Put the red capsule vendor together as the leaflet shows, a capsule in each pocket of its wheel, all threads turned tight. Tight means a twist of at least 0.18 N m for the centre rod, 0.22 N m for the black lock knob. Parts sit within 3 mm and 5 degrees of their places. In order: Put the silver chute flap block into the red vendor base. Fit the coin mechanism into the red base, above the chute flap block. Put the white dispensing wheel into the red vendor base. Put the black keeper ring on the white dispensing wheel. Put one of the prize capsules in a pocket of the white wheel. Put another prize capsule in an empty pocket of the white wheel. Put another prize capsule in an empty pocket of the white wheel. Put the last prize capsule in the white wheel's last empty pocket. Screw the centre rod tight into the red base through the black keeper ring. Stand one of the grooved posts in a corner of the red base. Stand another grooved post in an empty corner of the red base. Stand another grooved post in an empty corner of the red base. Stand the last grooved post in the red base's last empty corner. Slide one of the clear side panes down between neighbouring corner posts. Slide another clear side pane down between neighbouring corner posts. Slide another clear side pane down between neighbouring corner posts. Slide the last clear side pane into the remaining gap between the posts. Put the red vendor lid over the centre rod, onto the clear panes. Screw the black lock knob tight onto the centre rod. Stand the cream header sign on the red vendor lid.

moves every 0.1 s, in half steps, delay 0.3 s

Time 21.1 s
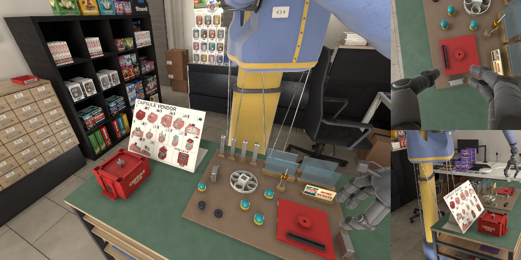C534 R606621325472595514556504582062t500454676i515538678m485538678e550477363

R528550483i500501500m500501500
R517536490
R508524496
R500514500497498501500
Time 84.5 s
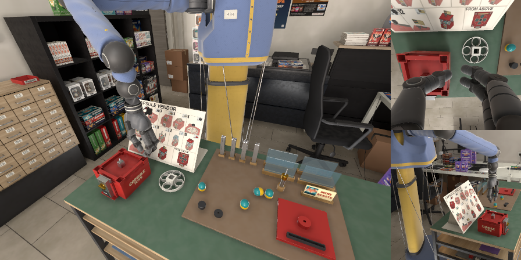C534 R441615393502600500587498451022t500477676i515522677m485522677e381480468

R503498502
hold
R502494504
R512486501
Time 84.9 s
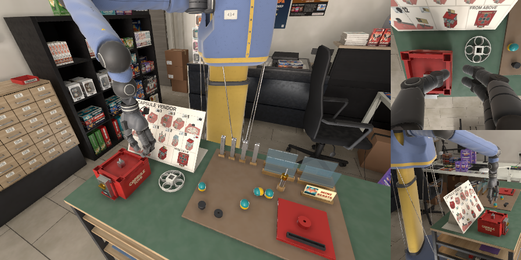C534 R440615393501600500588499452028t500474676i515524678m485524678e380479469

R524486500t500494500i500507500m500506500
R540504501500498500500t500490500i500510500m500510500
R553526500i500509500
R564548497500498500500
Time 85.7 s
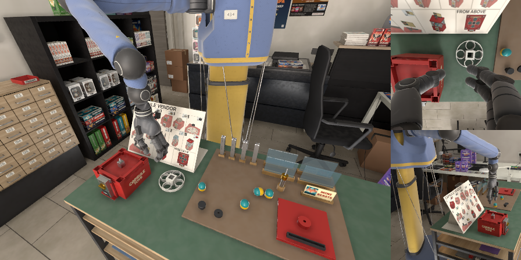C534 R453622392501600501588499453047t500465676i515534678m485534678e385483462

R537560503497498501500e527536475
R522546503
R511530502498500499500
R506516502
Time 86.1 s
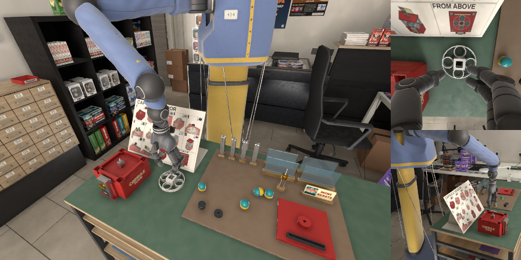C534 R466638392501600501589500454048t500464676i515534678m485534678e395491450

R501508503
R502502501
hold
R502498501
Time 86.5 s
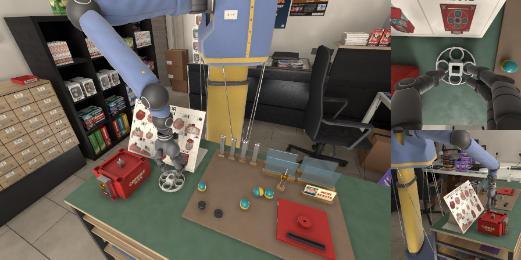C534 R468645392501600501589499455048t500464676i515534678m485534678e398496447

hold
hold
hold
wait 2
R502514504
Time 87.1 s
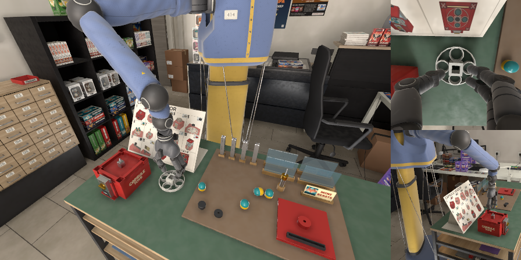C534 R468646391501600500589499455048t500464676i515534678m485534678e398497448

R502530504
R501532503
R501524503
R501512503
R503504502t500504500i500496500m500496500
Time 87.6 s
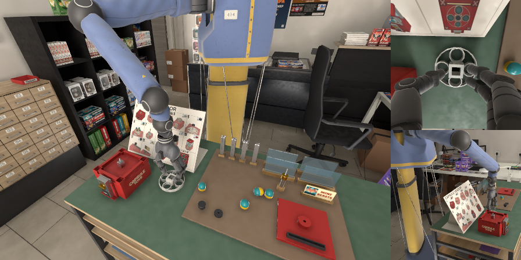C534 R468649392501600500589499455048t500464676i515534678m485534678e399499447

R503500502t500510500i500495500m500490500
Rt500504500i500495500m500496500
Rt500504500i500495500m500496500
Rt500499500i500495500m500501500
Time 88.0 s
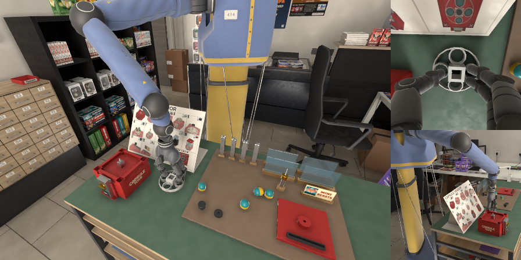C534 R468653392501600500589499455046t500465676i515534678m485534678e400501447

Rt500505499i500497499m500496499
Rt500516495i500489497m500488497
Rt500526490i500482494m500480494
R502494501t500526489i500480493m500480493
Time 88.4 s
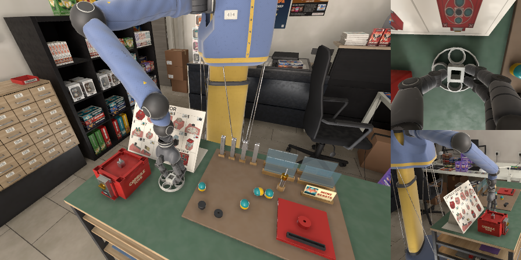C534 R468654392501600500589499455036t500470677i515528678m485529678e400502447

R501478503t500525490
R501456503t500523492i500481494m500481494e488474507
R496436502t500522492i500482494e484460509
R493420500500500500500m500482494
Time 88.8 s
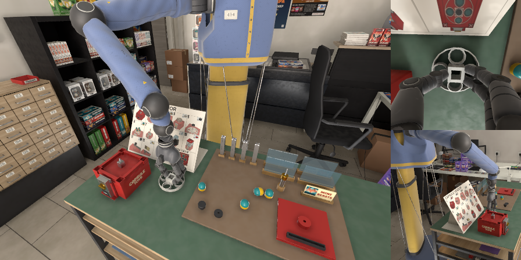C534 R468653392501600500589499455032t500473676i515527678m485527678e400502447

R484408502t500521492i500483494
R473400504i500483495m500483495
R456400504e464448539
R437406504t500520493e460448545
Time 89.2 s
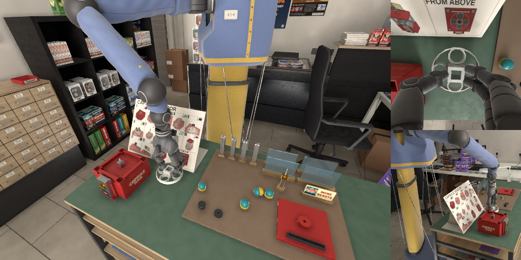C534 R466638392502600500589498455032t500473676i515527678m485527678e396494450

R420424504e455460556
R405446509502502501500e455480564
R393462505e458484563
R389486507e463496559
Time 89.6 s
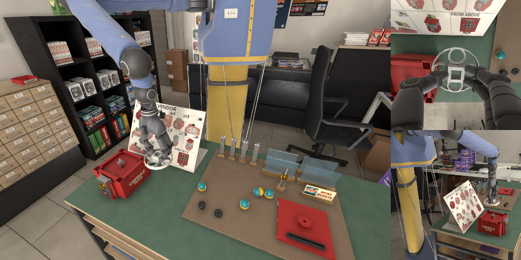C534 R454618392502600499589498455032t500473676i515527678m485527678e387482459

R393502508e472502549
R402512506
R423518504
R445524504
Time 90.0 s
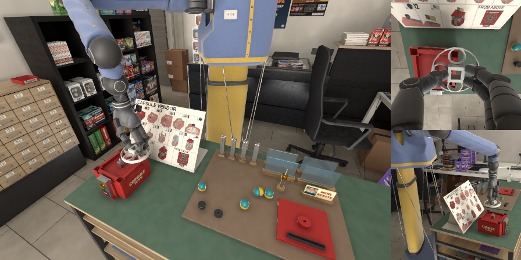C534 R431613394502600500589498454032t500473676i515527678m485527678e377478474

R469526503
R485524504
R496516502
R501508503
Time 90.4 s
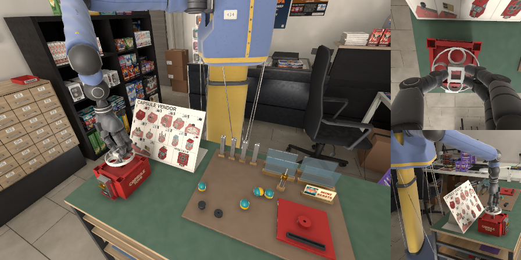C534 R415618394502600500589498454032t500473676i515527678m485527678e373480481

R501502503
R502500504
R503498502
hold
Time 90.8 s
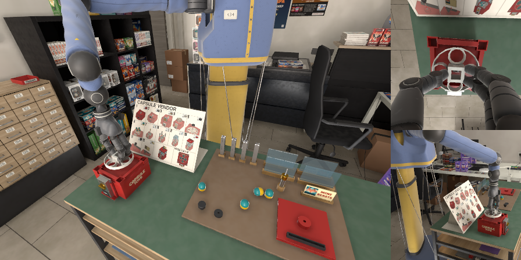C534 R413622395501600500589499454032t500473676i515527678m485527678e373482481

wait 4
R503494502
hold
hold
hold
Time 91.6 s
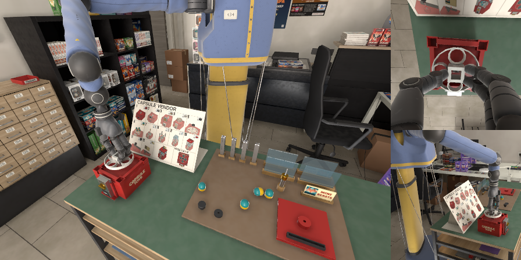C534 R413622395501600500589499454032t500473676i515527678m485527678e373482481

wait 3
R502498504i500484495m500484495
R502502504498500499500
R503506502
R502508501
R502508501
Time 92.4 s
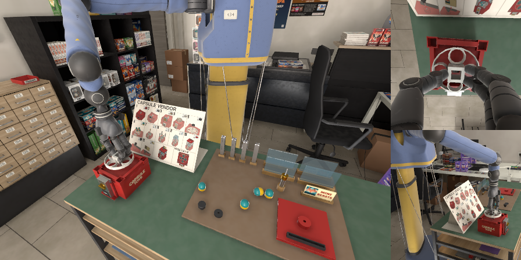C534 R414622395501600500589499454032t500473676i515527678m485527678e373482481

R502508501
R503508502
R502508504
R501506503
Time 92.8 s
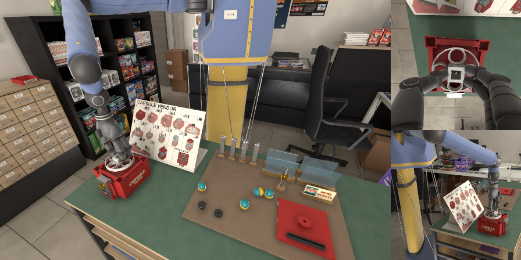C534 R414625395502600499589498454032t500473676i515527678m485527678e373483481

R502506501
R503508502
R503508502
R502506501
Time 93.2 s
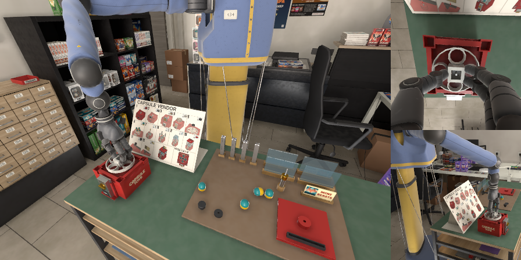C534 R413627395502600499589498454032t500473676i515527678m485527678e374484481

R503506502
R502508504
R501508503
R502504501
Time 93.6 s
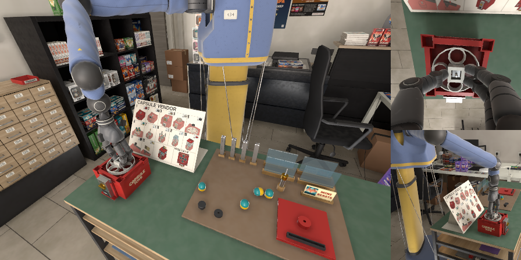C534 R413630394502600499589498454032t500473676i515527678m485527678e374486480

hold
hold
Rt500513496i500490497m500489497
Rt500503499i500497499m500497499
Rt500499500i500501500m500501500
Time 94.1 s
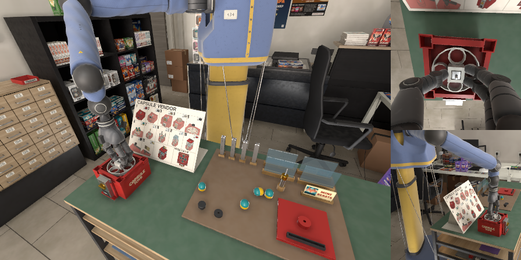C534 R414631395502600499589498454032t500473676i515527678m485527678e374487479

Rt500498500i500502500m500502500
Rt500497500i500503500m500503500
Rt500496500i500504500m500504500
Ri500504500m500504500
Ri500504500m500504500
R503490502i500504500
R503470502
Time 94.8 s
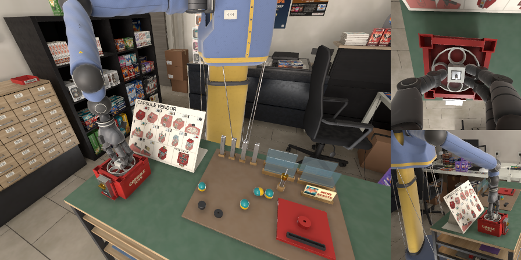C534 R413631395502600499589498454040t500468676i515530678m485531678e374487479

R503454502i500501500
R502456504t500499500i500499500m500499500
R502470504
R502486501
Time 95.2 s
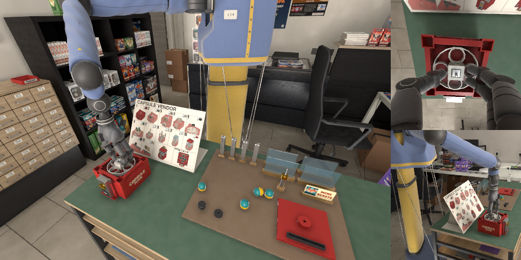C534 R414628394502600499589498454045t500467676i515535678m485534678e374486480

Rt500499500
hold
hold
Rt500498501i500501501m500502501
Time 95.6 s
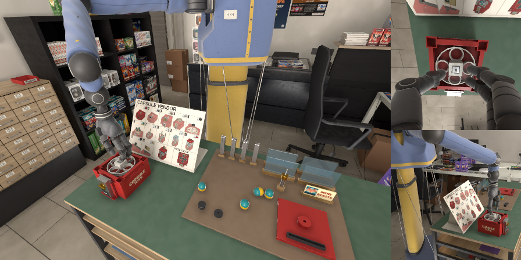C534 R414623395502600499589498454045t500466676i515534678m485533678e373484482

Rt500488504i500511503m500512503
Rt500469506i500531505m500531505
Rt500456502i500541502m500541502
Rt500456497i500540498m500540498
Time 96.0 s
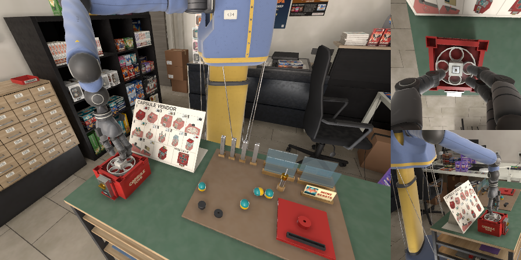C534 R414623395502600499589498454048t500464677i515534678m485534678e373484482

Rt500472495i500527496m500527496
Ri500517496m500517496
Rt500495498i500509498
hold
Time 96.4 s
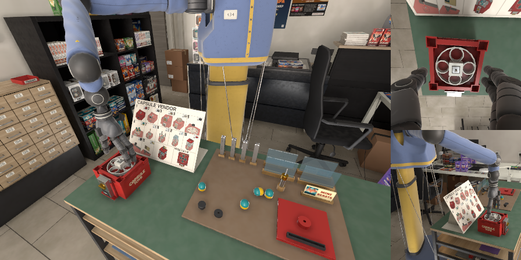C534 R414623395502600499589498454139t500416680i515578681m485578681e373484482

R503492502
R510482499m500501500
R518474495t500506500i500494500m500494500
R531474490500502500500t500512500i500488500m500488500
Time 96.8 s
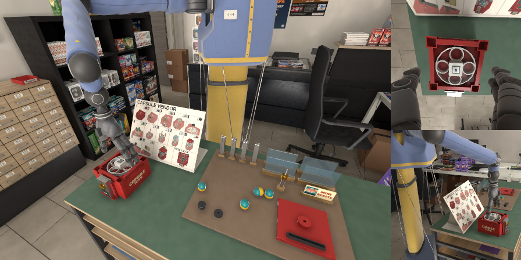C534 R414623395502600499589498454152t500408677i515591678m485590678e373484482

R547478484500504500500t500511500i500489500m500488500
R562486476500506500500t500510499i500490499m500489499e524496453
R572496471500508500500t500507500i500490500m500489500e532498442
R580502467500512500500t500506500i500489500m500489500e538504436
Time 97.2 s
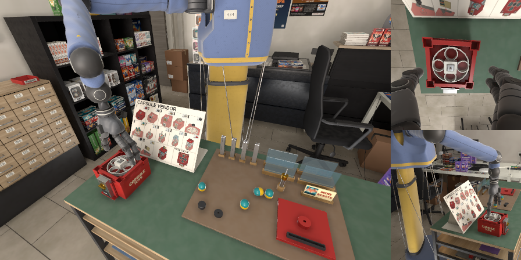C534 R418618393502600499588498453142t500417677i515582679m485581679e373483481

R584508468500514500500t500506500i500489500m500488500
R586512469500516500500t500507500i500489500m500488500
R586516469500518500500t500507500i500489500m500488500
R586516466498518499500t500508500i500489500m500488500
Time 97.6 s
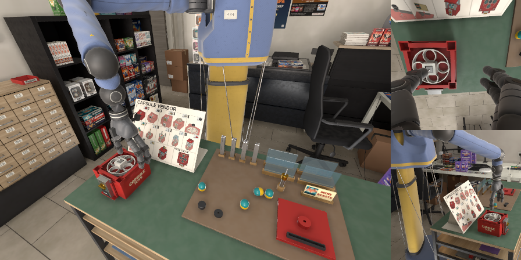C534 R434619385502600499585498447120t500426677i515569678m485568678e380482470

R586520469498518499500t500508500i500489500m500488500e554522438
R587520467498518499500t500509500i500488499m500488495e556520439
R587520467500518500500t500509500i500488494m500488489e560524439
R584520468499518502500t500510500i500488489m500487483e560530444
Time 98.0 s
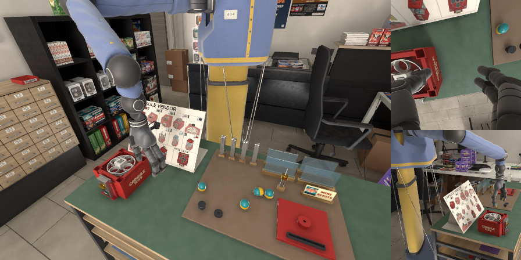C534 R453623378502600499576498436097t500435677i515556678m485553678e390486456

R584514465497518501500t500509500i500487484m500489487e559526448
R585522470498518499500t500510496i500489487m500497492e558532453
R584518468498518499500t500512490i500497493m500497498e563530453
R584520468500518500500t500512485i500498498m500497500e567528454
